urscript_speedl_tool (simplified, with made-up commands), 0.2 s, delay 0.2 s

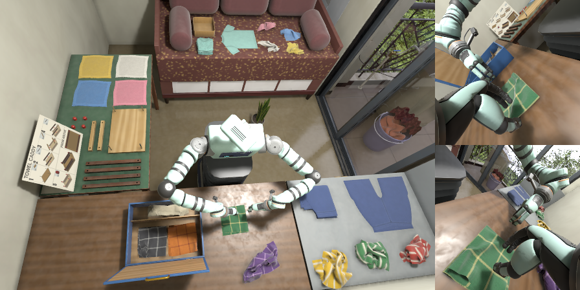R 212 1468 292, 0 100 0, 100 0 6, 30, tips 13 18 104, 18 61 105, 4 61 105. L 366 1483 322, -2 100 0, 99 2 17, 31, tips 13 -18 104, 17 -61 106, 3 -61 105. Base. Camera 1580, 8 89 45, 100 -9 0

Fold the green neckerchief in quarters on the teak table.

right: speedl(in_tool([-0.051, 0.040, 0.011, 0.00, 0.00, -0.10]), a=5)
right: rq_move(159)
right: set_thumb([0.000, 0.000, 0.000])
right: set_index([0.000, 0.000, 0.000])
right: set_middle([0.000, 0.000, 0.000])
left: speedl(in_tool([0.010, -0.014, 0.010, 0.00, 0.00, 0.00]), a=5)
left: rq_move(158)
left: set_thumb([0.000, 0.000, 0.000])
left: set_index([0.000, 0.000, 0.000])
left: set_middle([0.000, 0.000, 0.000])
set_base([0.000, 0.000, 0.00])
